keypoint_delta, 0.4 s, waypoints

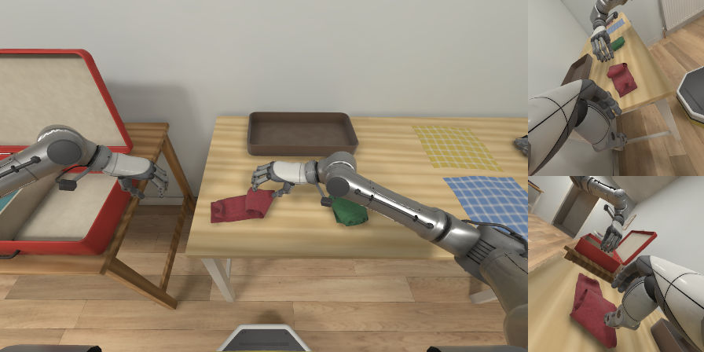R 6 559 405, -46 88 10, -86 -47 18, 49, tips 13 18 135, 25 84 136, 6 84 135, -12 84 131. L -329 532 376, -1 100 0, -96 -1 -27, 36, tips 14 -24 135, 25 -77 136, 6 -77 135, -12 -77 131. Base. Head 0 50. Camera 1467, 0 77 64, 100 0 0

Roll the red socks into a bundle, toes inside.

R508507498481493504493491503t500500500r500500500 L500500500504500502496500499t500501499i500500500m500500500r500500500 B500500500
